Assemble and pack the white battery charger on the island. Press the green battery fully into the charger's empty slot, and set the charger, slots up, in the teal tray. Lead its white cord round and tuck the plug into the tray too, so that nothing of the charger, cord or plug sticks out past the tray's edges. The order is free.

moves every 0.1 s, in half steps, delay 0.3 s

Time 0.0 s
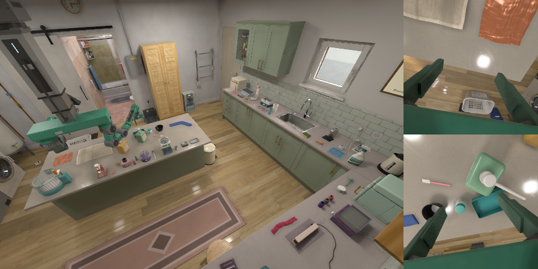C539 R283795671500600500410500456104e261768586 L044804626500600500410500456104e103761556

hold
R500496500 L500496500
R500484500e500484500 L500484500e500484500
R500468500e500468500 L500468500e500468500
R500452500e500454500 L500452500e500454500
R500442500e500444500 L500444500e498448501
R500444500e500444500 L500444500e498448501
R500446500e500448500 L500446500e498448501
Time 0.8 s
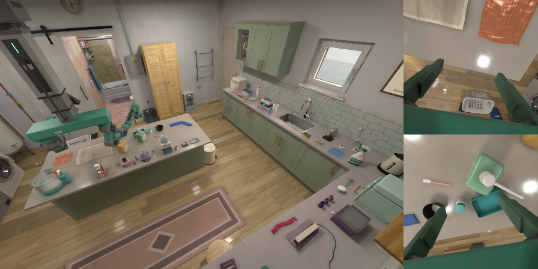C539 R283792671500600500410500456104e261765586 L044800626500600500410500456104e103758556

R500454500e500452500 L500452500e500452500
R500454500e500454500 L500454500e500452500
R500454500e500454500 L500454500e500452500
R500454500e500454500 L500454500e500452500
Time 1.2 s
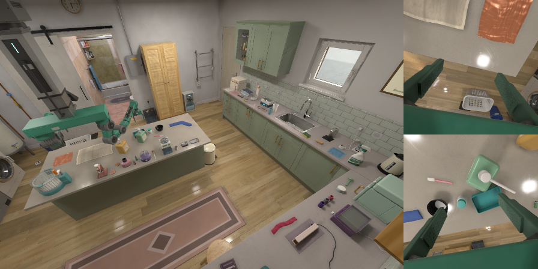C539 R283781671500600500410500456104e261754586 L044789626500600500410500456104e103748556

R500460500e500458500 L500460500e500458500
R500472500e500468500 L500472500e500464497
R500486500e500482497 L500486500e500480497
Re499494498
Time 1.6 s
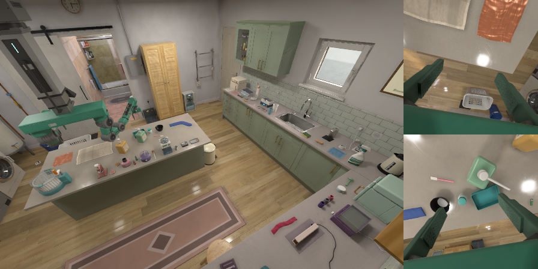C539 R283772671500600500410500456104e261745586 L043780626500600500410500456104e103738556

hold
hold
hold
hold
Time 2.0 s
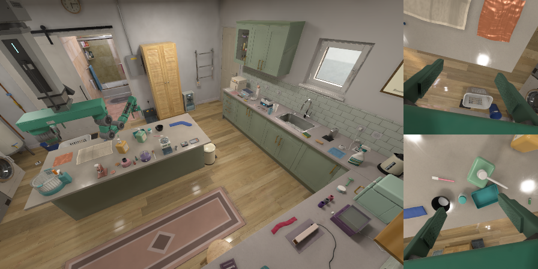C539 R283768671500600500410500456104e261741586 L044777626500600500410500456104e103734556

B500499500
B499496500
B498492499
B496488499
B495484498
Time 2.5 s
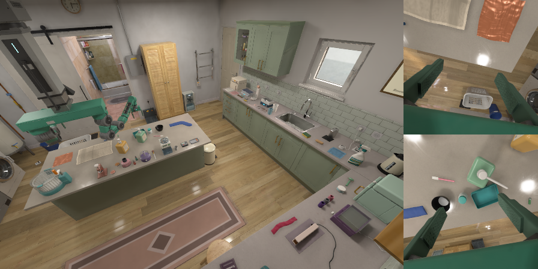C539 R283768671500600500410500456104e261740586 L043776626500600500410500456104e103734556

B494479498
B493475498
B491471498
B490467497
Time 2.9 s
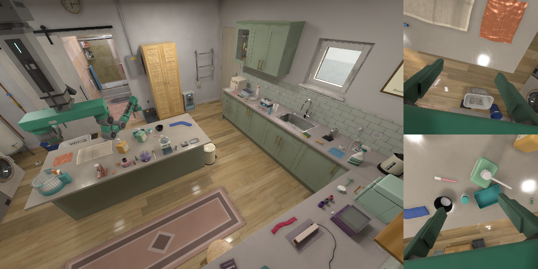C539 R290768672500600500410500456104e269740587 L050776628500600500410500456104e111734558

B489464497
B488460496
B487456496
B486452496
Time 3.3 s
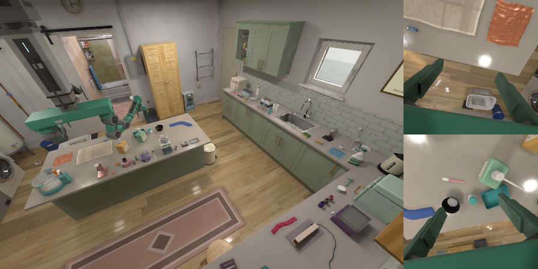C539 R301768673500600500410500457104e279740588 L061776630500600500410500457104e120734560

B485449496
B483447495
B482444494
B482441494
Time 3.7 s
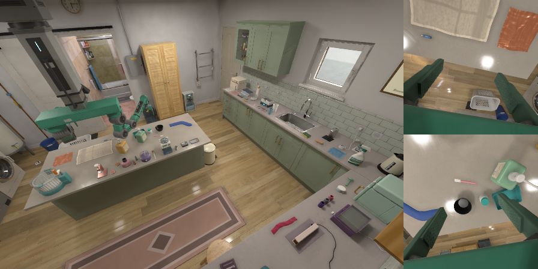C539 R322768675500600500409500458104e298740591 L081776635500600500409500458104e139734564

B482437495
B481435495
B480434494
B479433494
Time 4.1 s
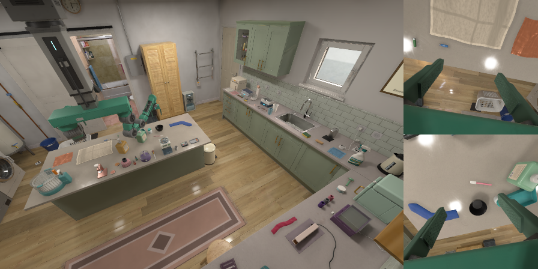C539 R348768677500600500409500459104e323740593 L107776641500600500409500459104e164734568

B478429494
B478428493
B478428493
B478427493
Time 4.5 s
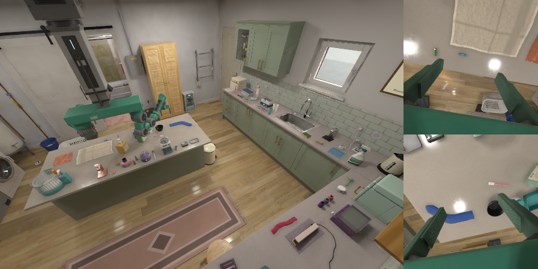C539 R383768679500600500408500461104e361740596 L141776648500600500408500461104e201734575

B478425494
B477424493
B477424493
B477424493
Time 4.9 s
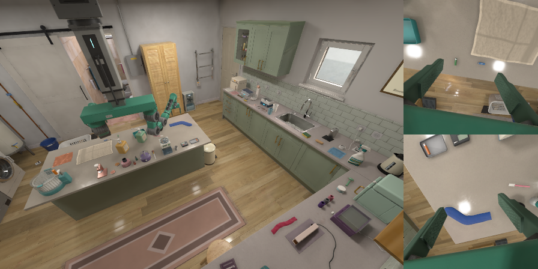C539 R413768681500600500407500463104e385740598 L170776653500600500407500463104e225734579

B478426494
B478426494
B477426493
B477427493
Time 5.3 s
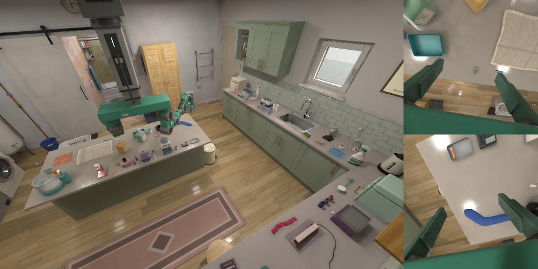C539 R449768682500600500407500464104e419740599 L206777659500600500407500464104e259734584

B478428493
B479429494
B480431494
B480433494
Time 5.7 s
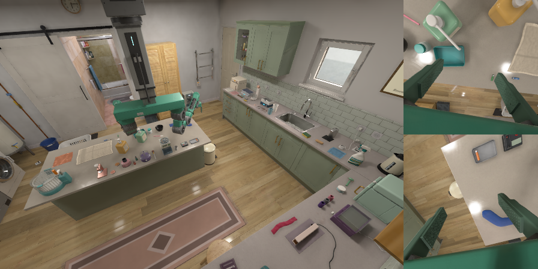C539 R484768682500600500406500466104e453740600 L241776664500600500406500466104e292734588

B480435494
B481437494
B482440495
B483442495
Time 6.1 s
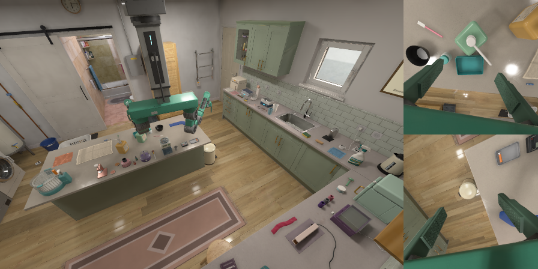C539 R520768682500600500405500468104e491740600 L277776669500600500405500468104e330734591

B483445495
B484448495
B485452496
B487456496
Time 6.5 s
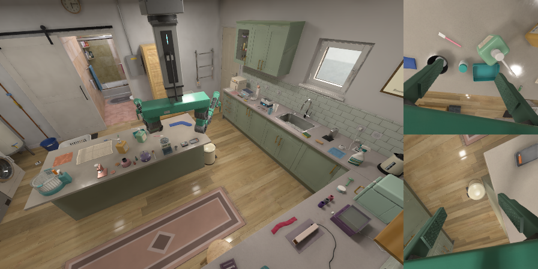C539 R545768681500600500405500469104e511740600 L301776671500600500405500469104e350734593

B488459496
B489462496
B490466497
B491471498
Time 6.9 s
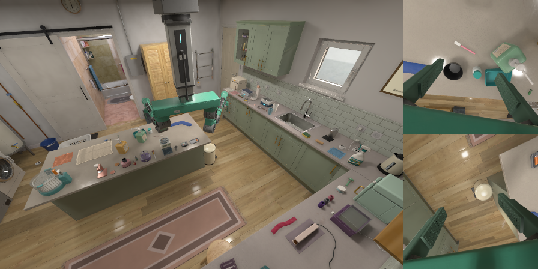C539 R571768680500600500404500471104e538740599 L327776674500600500404500471104e377734595

B492474498
B493478498
R500500500 B495482498
B496486499
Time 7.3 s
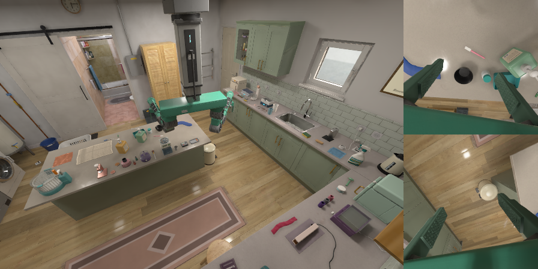C539 R586768679500600500404500472104e552740599 L342776675500600500404500472104e391734596

B497491499
B498495500
hold
B500496500
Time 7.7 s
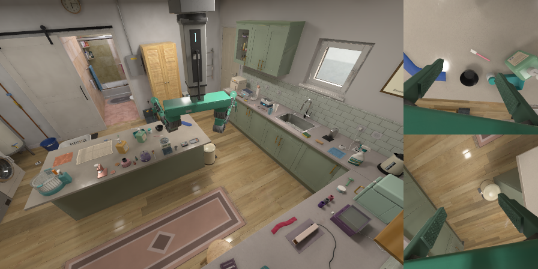C539 R594768679500600500404500472104e557740599 L350776676500600500404500472104e396734596

B500492499
B499487498
B499483498
B498478498
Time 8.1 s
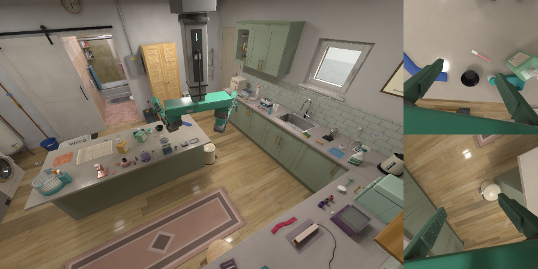C539 R595768679500600500404500472104e560740599 L351776676500600500404500472104e399734596

B498474497
B498470497
B498466497
B497462496
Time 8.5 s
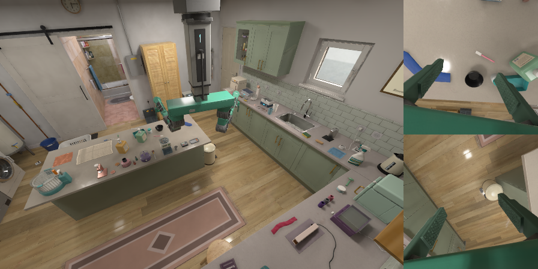C539 R602768679500600500404500473104e566740600 L358776678500600500404500473104e405734598

B496458495
B496454495
B496450495
B496448495
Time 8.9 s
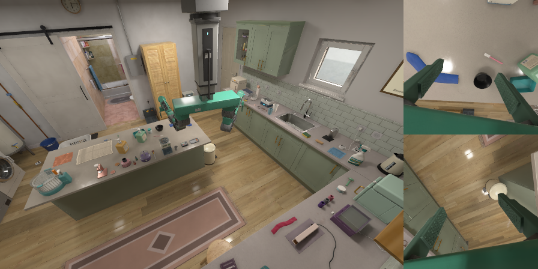C539 R617768681500600500404500474104e580740602 L373776682500600500404500474104e419734602

B496444494
B496441494
B495439494
B495436493
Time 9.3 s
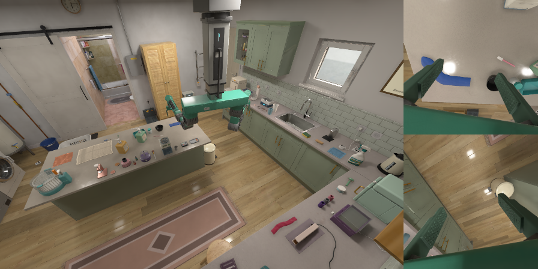C539 R639768683500600500403500475104e601740605 L395776688500600500403500475104e440734607

B494433493
B494431493
B494429493
B495428492
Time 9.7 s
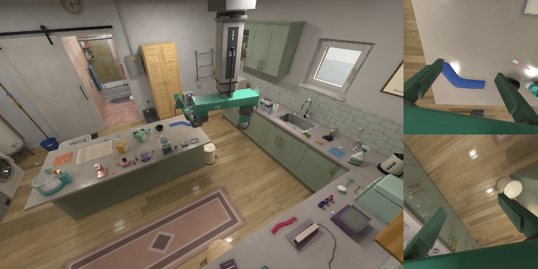C539 R667768685500600500403500477104e627740608 L423776694500600500403500477104e466734613

B494425492
B494424492
B494423492
B494423492
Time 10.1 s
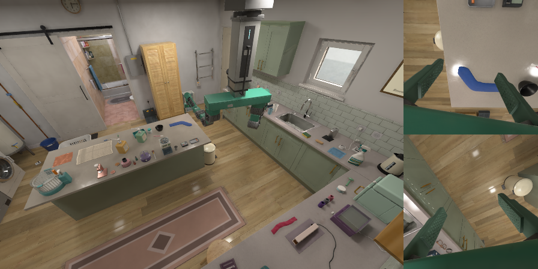C539 R698768688500600500402500479104e657740611 L455776702500600500402500479104e496734619

B494422492
B494422492
B493422492
B493423492
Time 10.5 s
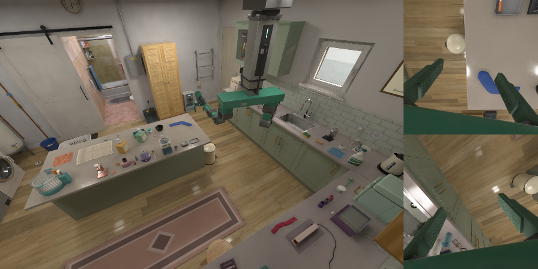C539 R738768689500600500402500481104e698740614 L495776710500600500402500481104e538734627

B494422492
B494423492
B494424492
B494425492
